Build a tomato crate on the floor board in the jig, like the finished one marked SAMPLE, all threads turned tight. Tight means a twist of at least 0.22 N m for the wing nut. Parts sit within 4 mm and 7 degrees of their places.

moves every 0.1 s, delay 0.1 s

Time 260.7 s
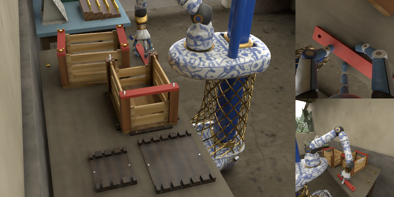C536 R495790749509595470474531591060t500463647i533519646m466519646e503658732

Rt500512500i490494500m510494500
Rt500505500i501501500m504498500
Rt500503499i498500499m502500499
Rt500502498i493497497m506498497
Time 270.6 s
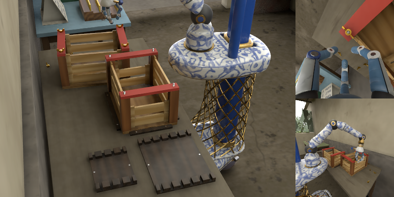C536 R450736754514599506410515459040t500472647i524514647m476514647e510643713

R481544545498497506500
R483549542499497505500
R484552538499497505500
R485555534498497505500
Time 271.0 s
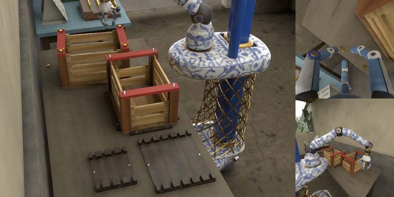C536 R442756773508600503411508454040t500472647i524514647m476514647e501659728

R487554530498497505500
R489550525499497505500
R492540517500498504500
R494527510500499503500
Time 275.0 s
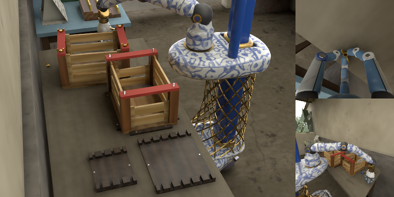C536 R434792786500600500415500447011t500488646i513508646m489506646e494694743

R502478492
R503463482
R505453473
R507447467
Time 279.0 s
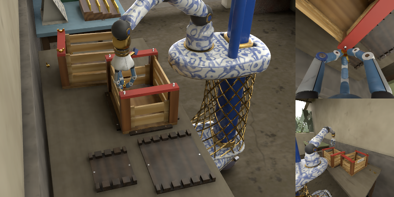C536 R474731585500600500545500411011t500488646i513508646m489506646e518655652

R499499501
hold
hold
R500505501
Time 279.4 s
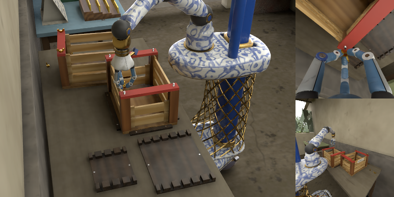C536 R474731585500600500545500411011t500488646i513508646m489506646e518655652

R500509501
R500511501
R500510501
hold
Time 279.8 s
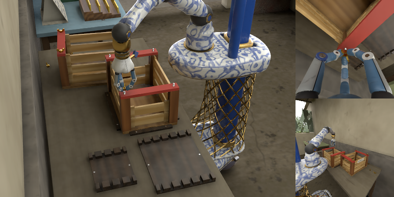C536 R474735585500600500545500411011t500488646i513508646m489506646e518656652

R500501500t501507497i489494493m510496495
hold
hold
R500500500
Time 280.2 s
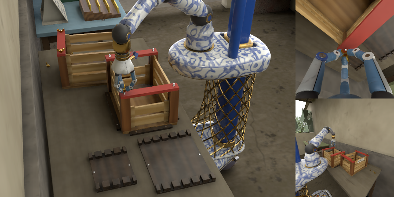C536 R474736585500600500545500411011t500488646i513508646m489506646e518656652

R500501500
R501502500
R501502500
R501502500
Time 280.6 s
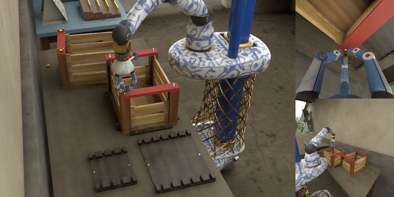C536 R474737585500600500545500411011t500488646i513508646m489506646e518656652

R500502501
R500502502
R499502501
R498502500
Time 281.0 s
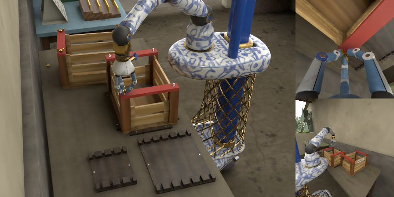C536 R474738585500600500545500411011t500488646i513508646m489506646e518656652

R498502499
R499502499
R500502499
R500503499
R500503500
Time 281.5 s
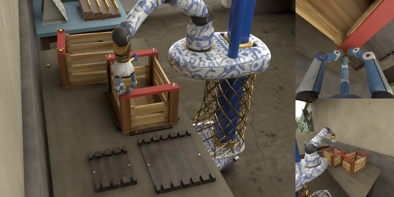C536 R474739585500600500545500411011t500488646i514508646m489506646e517657651

hold
hold
R500500500
hold
hold
hold
R500500500
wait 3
Rt501505498i492495496m506497497
Rt500501499i498499499m502499499
Rt500499500i501500500m500501500
Rt500499500i501501500m499501500
Rt500498500i501501500m498501500
Rt500498500i502501500m498501500
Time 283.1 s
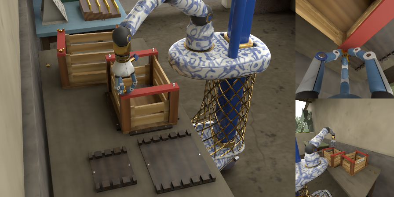C536 R474738585500600500545500411015t500486646i515509646m487507646e517656651

Rt500492500i506503500m494504500
Rt500487500i511506500m489506500
Rt500488500m490506500
Ri505503501m493504501
Ri501500501
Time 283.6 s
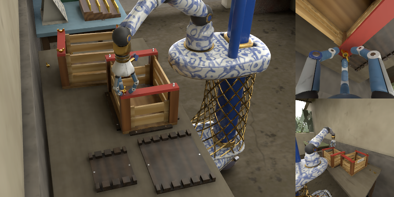C536 R474739585500600500545500411037t500474646i524514646m478512646e517656651

hold
hold
hold
R501498494500498500500
R503497490500495500500
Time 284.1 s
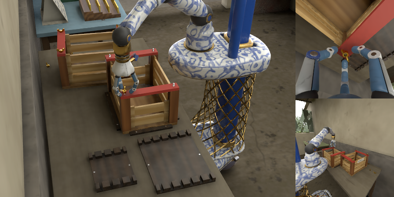C536 R474738585500600500545500411041t500471646i525514647m475514647e518656651

R510498495500494500500
R517499503500494500500
R520499500500494500500
R519500492500494500500
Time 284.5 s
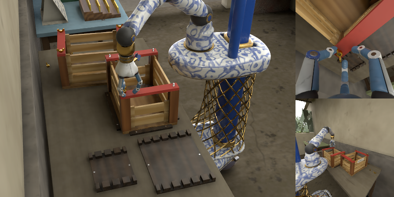C536 R479738583500600500553500415042t500470646i525514647m475514647e519655651

R512500484501494500500t500501500
R504500481500494500500t500503500
R494501483500494500500
R485501488500494500500t500505499
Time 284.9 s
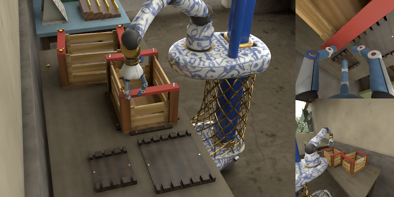C536 R484738577500600501560500420044t500468647i525514647m475514647e521657648

R480501497500494500500
R481500506499494500500
R486500515499494500500t500497501
R493501520500494500500
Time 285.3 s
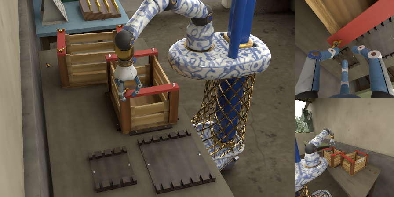C536 R477738577500600500567500426038t500476645i525514647m475514647e518663645

R503501521500494500500t500494502
R513500518500494500500t500494501
R518499510500494500500t500495501
R520499500500494500500
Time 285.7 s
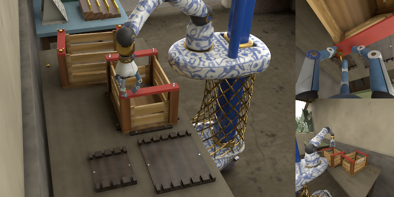C536 R479738584500600500573500432043t500469647i525514647m475514647e518655652

R517500490501494500500
R511500485501494500500t500502499
R502501482500494499500t500505499
R492500482499494500500t500506499
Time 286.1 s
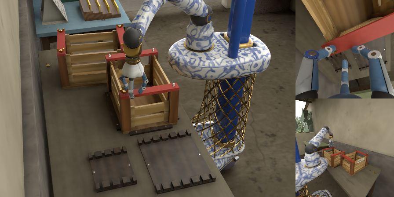C536 R485738581500600501579501439045t500466648i525514647m475514647e520654651

R482501486499494500500t500506499
R479502496500493500500
R481501509500493500500
R486500517499494500500
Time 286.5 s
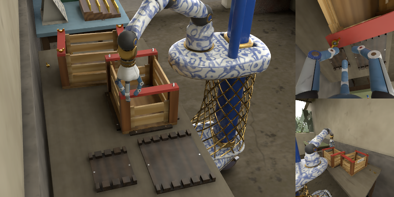C536 R479738577500600501584500446039t500475646i525514647m475514647e518661647

R495501521499494500500t500495501
R504500522500494500500t500494502
R514500517501494500500t500495501
R519500509500494500500t500497501
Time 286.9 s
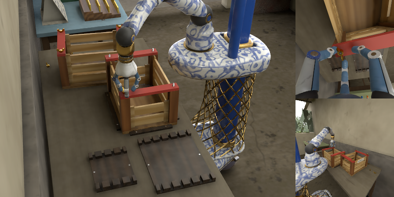C536 R478738585500600500589500454042t500471647i525514647m475514647e516656653

R519500499500495500500t500499500
R516500490500495500500t500501500
R508500483501494499500t500504499
R500500481500494499500
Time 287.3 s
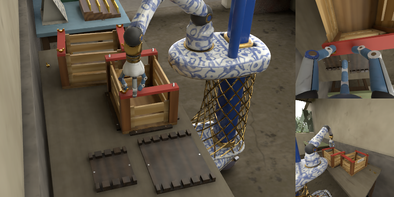C536 R486738584499600500592501462045t500466648i525514647m475514647e519652655

R489500483499493500500t500505499
R482501489500493500500t500502499
R480501499500493500500
R482501510500494500500
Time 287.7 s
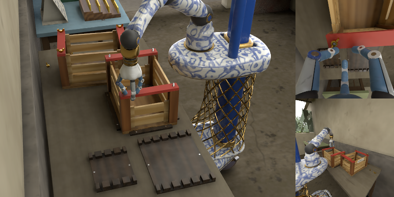C536 R482738578500600500595500470039t500475645i525514647m475514647e517658650

R488501518500494500500t500495502
R495500522500494500500t500494502
R506500521500494500500t500495502
R514500516500494500500t500497501
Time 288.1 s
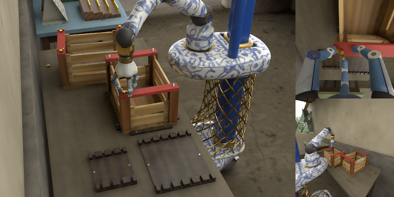C536 R478739585500600500598500479042t500471647i525514647m475514647e515657654

R518500507500495500500
R519500497500495500500
R514500489500494500500t500503499
R507500483500494500500t500505499
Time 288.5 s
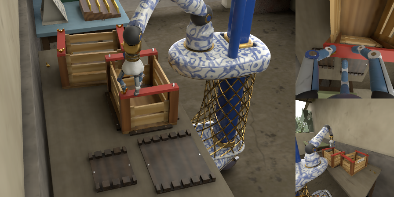C536 R485739587499600500599501487045t500466648i525514647m475514647e517651658

R497500481500494500500t500505499
R489500480500493500500t500503499
R483500491500493499500
R479500502499493500500t500498501
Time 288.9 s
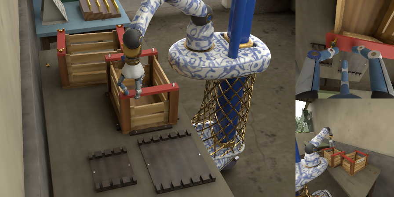C536 R484739581500600501600500496039t500475645i525514647m475514647e517656653

R481501512499493500500t500496502
R487501516500494500500t500494502
R493501508t500494502
R498500497
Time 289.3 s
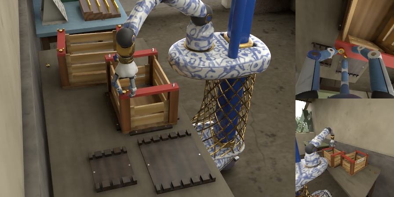C536 R478739584500600500600500505041t500472647i525514647m475514647e514657655

R500500494t500497500
Rt500501499
hold
hold
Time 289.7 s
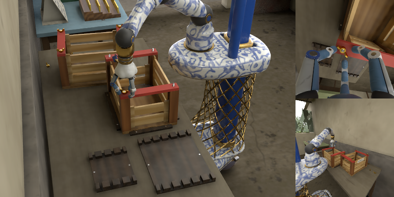C536 R477739583500600500600500505043t500469647i525514647m475514647e514659653

R499500500t500503500i497499500m503498500
R498499500t500505500i495497500m505497500
R497499500t500505500
R498500500t500505500i495497500m505497500
R498500500t500505500
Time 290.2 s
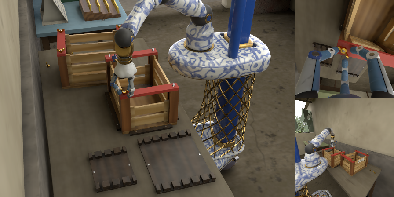C536 R477739583500600500600500505033t500475647i521512647m479512647e513659653

Rt500506498i492495497m508495497
Rt500502500i499499500m501500500
hold
hold
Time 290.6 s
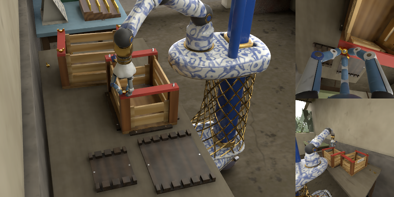C536 R476739583500600500600500505020t500481646i515509646m485508646e513659653

Ri501501500
R499500501500502500500
R498500500500515500500
R498500499500530500500
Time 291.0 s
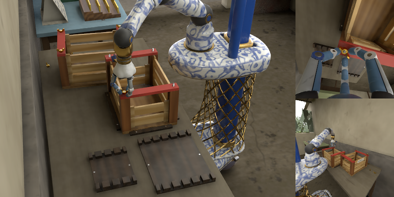C536 R476739583500600500600500501024t500480647i517510646m483510647e513659653

R498499499500536500500
R497499499500537501500
R497500500500537501500
R497500501500537500500
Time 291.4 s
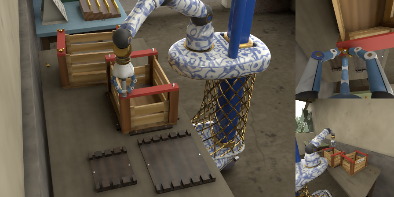C536 R475739582500600500587501450025t500480647i518510646m483510647e515659651

R497499501499537500500
R497499502499537500500
R498499502500537500500
R498500502500537500500
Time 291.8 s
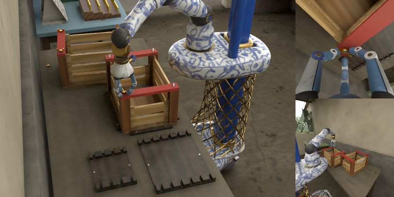C536 R473739583500600500547500412025t500480647i518510647m483510647e516659650

R498500502500538500500
R499499503500537500500t500499500i499500500
R499499503500537500500
R499499503500537500500
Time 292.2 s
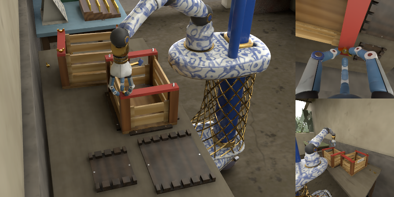C536 R472739584500600500493500400025t500479647i518510647m483510647e518659649

R500499503500537500500
R500500504500537500500
R501500504500537500500i498500500
R501500503500537500500
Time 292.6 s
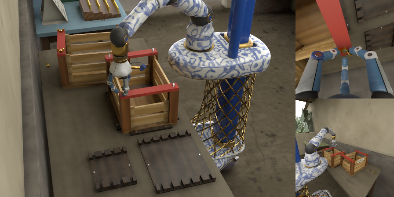C536 R472739585500600500441500419026t500479646i519510647m483510647e520657648

R501500503500538500500
R502500503500537501500i497500499
R502500502500537501500t500501500
R502499502500537500500i496501499
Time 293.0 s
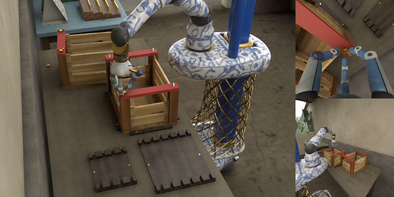C536 R473739587500600500407500463026t500479646i520510647m483510647e523656647

R503500501499537500500
R503500501499538500500i494501498
R503500500500538500500
R503500499500536500500i492501498
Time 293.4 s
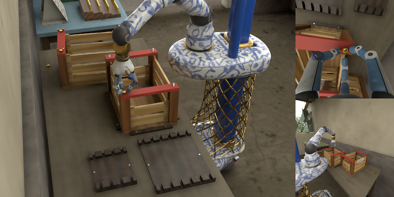C536 R474739588500600500402500518027t500480647i522510648m483510647e526654646

R502500499500527500500
R498500499500487500500i490501497
Ri488501497
hold
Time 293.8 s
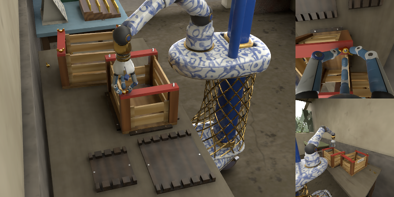C536 R474739588500600500404500527025t500480646i519511647m483510647e528654645

hold
Rt500499501
R499499501500494500500i492500497
R498497501500482500500
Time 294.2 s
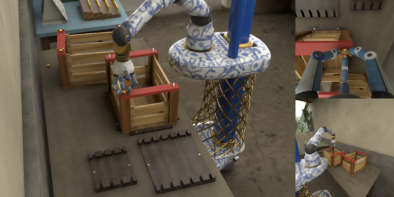C536 R474739587500600500403500524025t500480647i518511647m483510647e527654645

R498496501500474500500t500499500i493500497
R498496500500473500500
R498492500500477500500t500500499i495498498
R499485499500484500500i497498499
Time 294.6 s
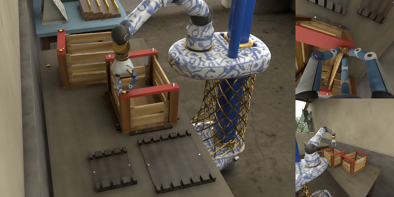C536 R473738587500600500401500488024t500479647i514512645m483510647e525654647

R500485500500491500500
R500492500500496500500i504499501
Ri505500502
Ri505500502
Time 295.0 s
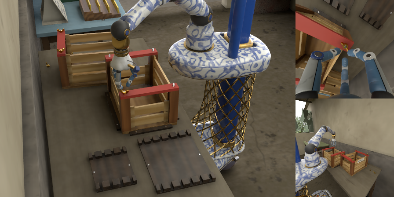C536 R473733587500600500403500476023t500479646i514510645m483510647e525653648

hold
hold
R496499507500495500500t500498500i503502500m497501500
R490497515500489500500t500493500i507504500m493504500
R483494525500483500500
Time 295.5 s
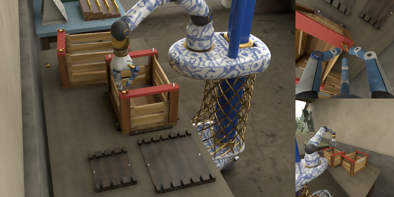C536 R472733588500600500404500474026t500479646i518510647m482511647e525653648

R478494532500478500500
R476495534500476500500
R477497533501478500500
R483498526501483500500
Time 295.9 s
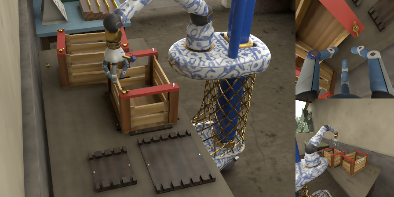C536 R464731601500600499416500446039t500472646i524514647m476514647e521649656

R489499517500489500500
R495499508500494500500
hold
hold
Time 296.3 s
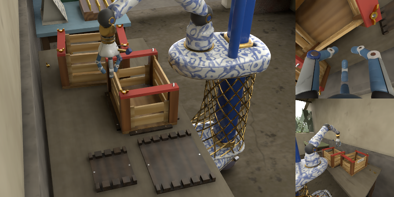C536 R458730609500600500427500431040t500472646i524514647m476514647e518648661

R500500500
hold
B500495500
B501485500
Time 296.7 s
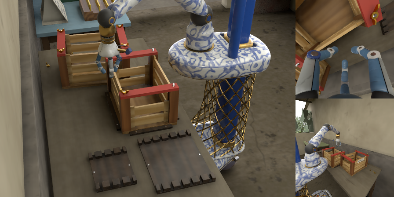C536 R458731609500600500428500431040t500472646i524514647m476514647e518648661

B502475500
B503466499
B503457499
B504450500
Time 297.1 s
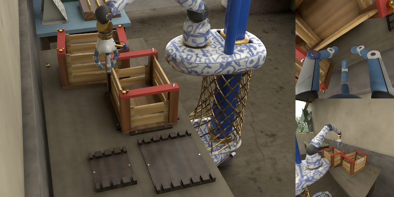C536 R454731620500600500427500431040t500472646i524514647m476514647e514648670

B504444500
B505439499
B505436499
B505435499
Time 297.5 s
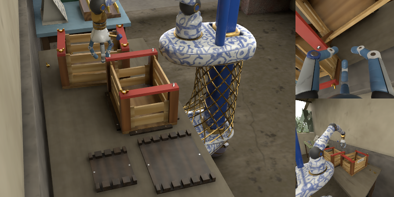C536 R445730644500600500427500431040t500472646i524514647m476514647e506648692

B505437499
B505440499
B504444500
B503450500
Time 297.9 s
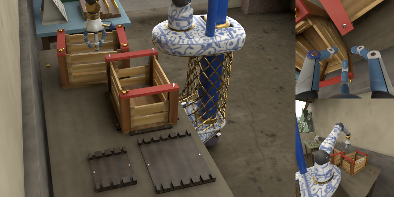C536 R436731669500600500427500431040t500472646i524514647m476514647e497648718

B503457499
B503466499
B502476500
B501487500
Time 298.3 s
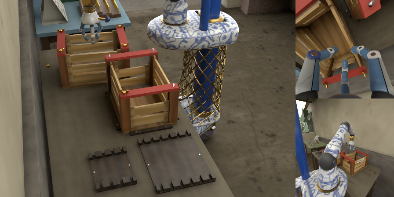C536 R430730686500600500427500432040t500472646i524514647m476514647e490648736

hold
hold
hold
hold
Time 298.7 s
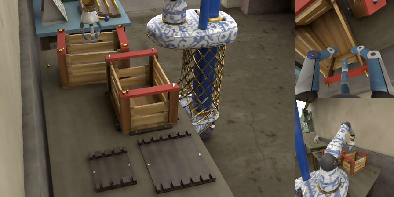C536 R429731687500600500427500432040t500472646i524514647m476514647e489648739

hold
hold
R500500512500497500500
R499500526500494500500
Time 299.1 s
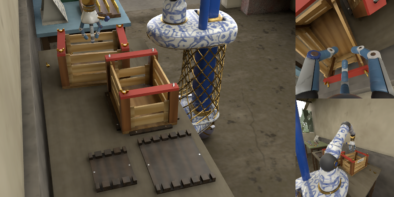C536 R429731688500600500428500431040t500472646i524514647m476514647e489648739

R497499543500490500500
R495499556500485500500
R493499563500482500500
R492499566501480499500
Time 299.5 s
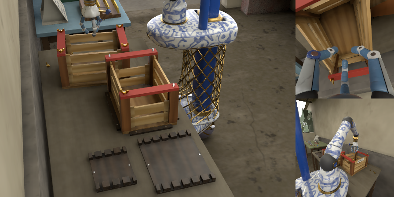C536 R428731708499600499441499419040t500472646i524514647m476514647e491641749

R489500566501476499500
R484501564501472500500
R478503558501467500500
R473508548501463500500
